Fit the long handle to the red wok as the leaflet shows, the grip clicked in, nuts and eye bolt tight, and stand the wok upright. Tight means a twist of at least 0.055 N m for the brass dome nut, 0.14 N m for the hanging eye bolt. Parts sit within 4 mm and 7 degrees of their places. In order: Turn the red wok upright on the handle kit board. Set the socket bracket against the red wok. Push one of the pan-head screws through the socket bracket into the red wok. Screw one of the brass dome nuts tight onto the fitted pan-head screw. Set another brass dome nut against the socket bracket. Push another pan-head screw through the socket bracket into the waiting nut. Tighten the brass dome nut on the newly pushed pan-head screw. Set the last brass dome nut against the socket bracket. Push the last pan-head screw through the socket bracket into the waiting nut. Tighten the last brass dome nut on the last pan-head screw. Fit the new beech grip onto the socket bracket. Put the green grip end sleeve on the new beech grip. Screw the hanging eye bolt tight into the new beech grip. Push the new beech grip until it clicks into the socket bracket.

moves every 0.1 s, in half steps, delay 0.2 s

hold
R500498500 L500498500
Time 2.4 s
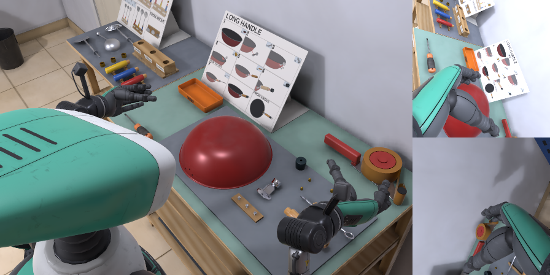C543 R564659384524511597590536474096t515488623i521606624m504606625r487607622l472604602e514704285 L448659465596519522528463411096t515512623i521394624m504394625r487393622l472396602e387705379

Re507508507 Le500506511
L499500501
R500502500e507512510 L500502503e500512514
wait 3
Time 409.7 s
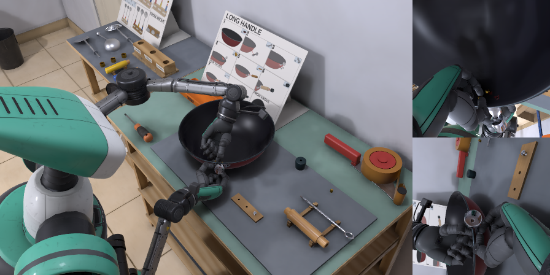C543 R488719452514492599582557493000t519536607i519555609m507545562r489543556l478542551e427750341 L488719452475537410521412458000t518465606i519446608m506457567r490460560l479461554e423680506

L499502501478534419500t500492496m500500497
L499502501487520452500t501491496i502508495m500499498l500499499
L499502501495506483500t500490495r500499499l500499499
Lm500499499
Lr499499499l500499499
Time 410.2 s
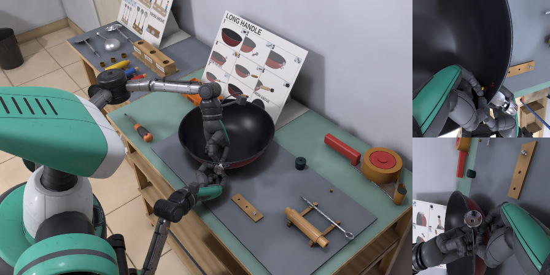C543 R488719452514492599582557493000t519536607i519555609m507545562r489543556l478542551e427750341 L488719452475537411463411473000t519465607i520447608m506456564r490459557l479459552e409684513

Lt499493496i500506496
L500500500t500498499i500502499r500500501
L501500501503496509500t500501500i500499500m500500501r501501501l500501501
L500498500511484541500t500502500i500498500e539484488
L500498497519470573500t500502500i500497500
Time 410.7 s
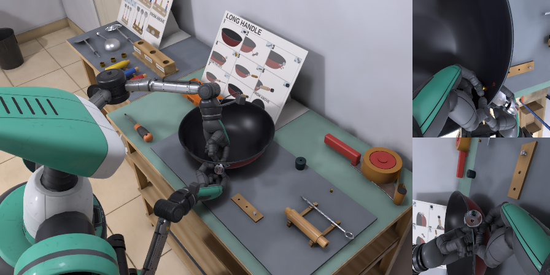C543 R488719452514492599582557493000t519537607i519555609m507545562r489543556l478542551e427750341 L488719453475537411465411473000t519466607i520447608m506455563r490459557l478458551e409684513

L500498497524464587500t500503500i500497500
L499498496526462591500i500495500m500501501r500500501l501500501
L497496497527462593500t499500500i499495500m500501505r499501504e582484450
L499496499524468584500t499498500m500501507l501501505
L500496500514480550500i498498500m500501507r499500506
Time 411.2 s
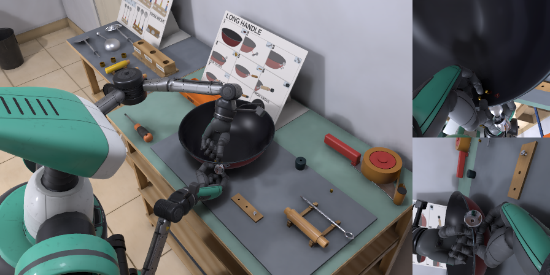C543 R488719452514492599582557493000t519536607i519555609m507545562r489543556l478542551e427751341 L488719452476537410535417456005t519469607i520442608m506456564r491459558l478459552e424681506

L499498499504494519500m500500505l500501503
Rt500509495 Lm500500503r500499503l500500502
Lr500500502l500500502
Lm500500501
Lt499495499i500505500l500501502
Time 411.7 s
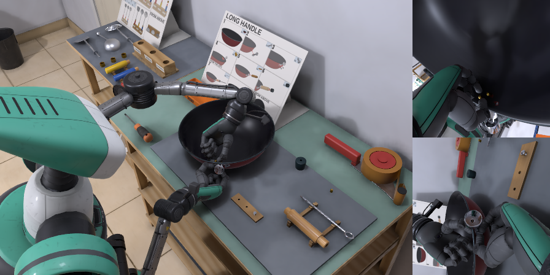C543 R488719452514492599582557493000t519536607i519555609m507545562r489543556l478542551e427750341 L488718452475537411564437456004t518467607i518439608m506457573r490459565l479460557e433680499

L500500500r500500501
Li500505500
Lt500503500i501505500
Li500505500
Lt500502500i500501500
